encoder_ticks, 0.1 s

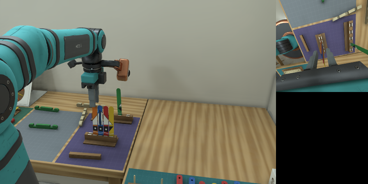R joints 11 -18 118 1 80 90, 458 -71 168, 0 1 -100, 98 -18 0, 28. Camera -426 -215 594, 92 -2 -40, -1 -100 1
2168,1838,3390,2057,2963,3070,28

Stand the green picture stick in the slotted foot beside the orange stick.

2184,1886,3326,2054,2979,3054,28
